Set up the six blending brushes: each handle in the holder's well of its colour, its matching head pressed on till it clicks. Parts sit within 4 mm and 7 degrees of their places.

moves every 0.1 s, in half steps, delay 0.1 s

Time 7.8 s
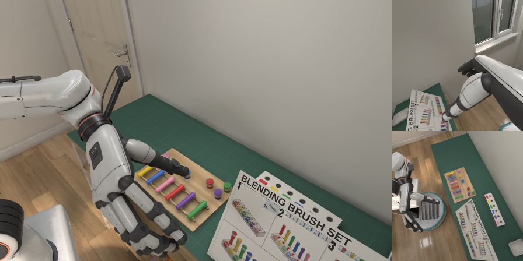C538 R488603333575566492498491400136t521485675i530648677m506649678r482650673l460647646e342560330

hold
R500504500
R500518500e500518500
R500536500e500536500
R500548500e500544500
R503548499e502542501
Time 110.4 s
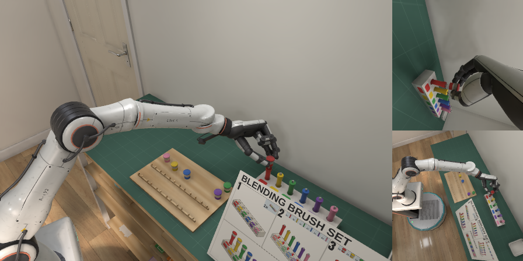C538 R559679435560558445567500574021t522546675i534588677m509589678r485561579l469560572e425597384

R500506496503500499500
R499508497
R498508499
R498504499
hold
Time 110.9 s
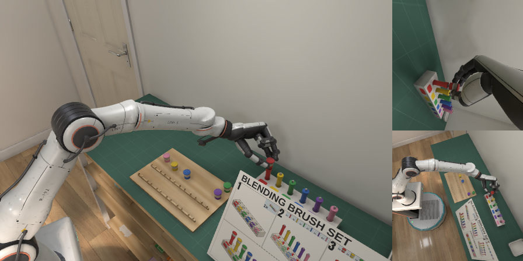C538 R559681435560559446567499574021t522546675i534588677m509589678r485561579l469560572e425597384

hold
hold
R499508497501500503500
R500516496
R500518496t501517495i499493498m500489495
R500518496t502520495i499492498m500487495
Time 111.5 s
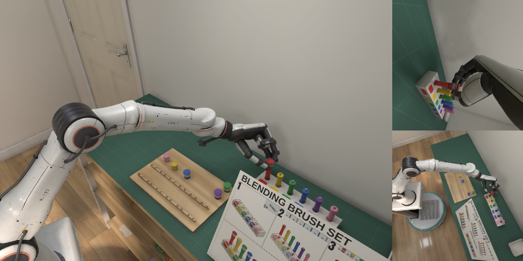C538 R559682435559560447567499574021t521546675i533588677m509589678r485561579l469560572e426597384

R500514496t503522493i499491497m500486494
Rt503524492i499491497m499486494
R497506496
R496498498t504524492
R496496498
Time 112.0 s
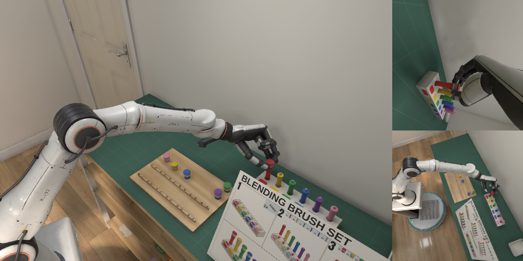C538 R559683435560560447567499574020t520546676i534587677m508589677r485561579l469560572e426598384

hold
Rt502517495i499494499m500489496
Rt502515496m500490496
R499498497t501512497i499496499m500492497
Rt500504499i500498499m500497499
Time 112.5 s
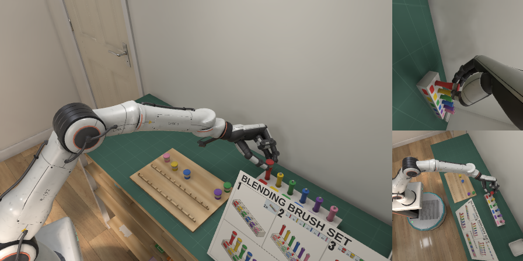C538 R559683435559560446567499574021t522546676i534588678m508589677r485561579l469560572e426598384

Rt499500500i500500499m499500500
Rt500499500i500501500m500501500
Rt500499500i500502500m500502500
Rt500498500i500503500m500502500
Rm500502500
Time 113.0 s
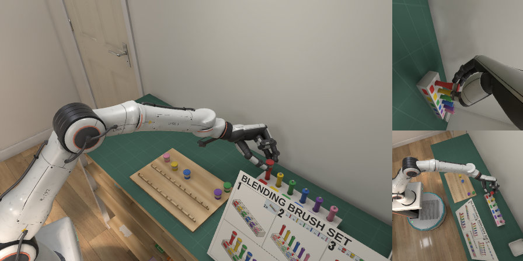C538 R559683435559560446567499574026t521544676i534590677m508591678r485561579l469560572e426597384

hold
Rt500498500i500501500r500498505l501497503
Rt500497500i500502501m501501500l500498504
Rr501497510l500497508
Rr501499506l500499505
Rr500500505l501500503
